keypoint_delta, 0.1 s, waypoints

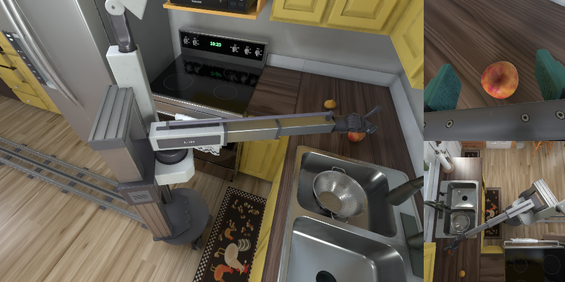R 788 747 766, 78 45 43, 48 1 -88, 94. Base. Camera 1057, 0 76 65, 100 1 0

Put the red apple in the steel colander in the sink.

R513496529534488478504486465 B500500500
